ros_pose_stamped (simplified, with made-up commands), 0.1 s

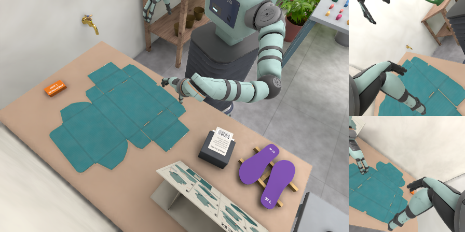R 461 7 1183, 1 0 -100, 100 0 1, 81, tips 13 -10 103, 18 89 104, 3 90 105. L 535 229 999, 2 -14 -99, -11 98 -15, 81, tips 13 10 103, 18 -89 104, 3 -90 105. Base. Camera 846 618 1645, -34 -39 -86, -82 57 6
right_pose: {position: {x: 0.4611, y: 0.0075, z: 1.1828}, orientation: {x: 0.707, y: 0.707, z: 0.002, w: 0.002}}
right_gripper: {position: 0.0806}
right_thumb: {thumb_x: 0.0126, thumb_y: -0.0103, thumb_z: 0.1033}
right_index: {index_x: 0.0178, index_y: 0.0890, index_z: 0.1043}
right_middle: {middle_x: 0.0034, middle_y: 0.0896, middle_z: 0.1053}
left_pose: {position: {x: 0.5353, y: 0.2291, z: 0.9991}, orientation: {x: -0.057, y: 0.996, z: -0.072, w: 0.008}}
left_gripper: {position: 0.0806}
left_thumb: {thumb_x: 0.0127, thumb_y: 0.0103, thumb_z: 0.1033}
left_index: {index_x: 0.0178, index_y: -0.0890, index_z: 0.1043}
left_middle: {middle_x: 0.0035, middle_y: -0.0895, middle_z: 0.1053}
base: {forward: 0.0000, left: 0.0000, turn_left: 0.000}

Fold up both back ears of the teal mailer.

right_pose: {position: {x: 0.4666, y: 0.0067, z: 1.1804}, orientation: {x: 0.707, y: 0.707, z: 0.000, w: -0.001}}
left_pose: {position: {x: 0.5398, y: 0.2283, z: 0.9965}, orientation: {x: -0.057, y: 0.996, z: -0.072, w: 0.005}}
base: {forward: 0.0387, left: -0.0114, turn_left: 0.044}
